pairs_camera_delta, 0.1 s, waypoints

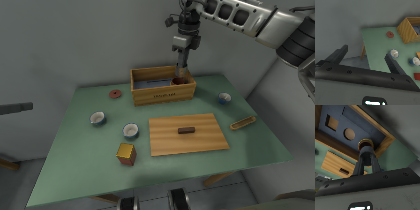R 99 -160 500, 0 66 75, 56 -62 54, 20. L -416 -7 348, 18 -14 97, 97 17 -15, 110. Base. Head -9 49. Camera 418, 0 -66 -75

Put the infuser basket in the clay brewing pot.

R: position x=-6 y=+14 z=+14 rotation rx=+0.1 ry=+0.5 rz=+0.8 grip=+6 | L: position x=+0 y=+0 z=+0 | base forward=+0 left=+0 turn_left=+0.0 | head pan=+0.0 tilt=-0.3
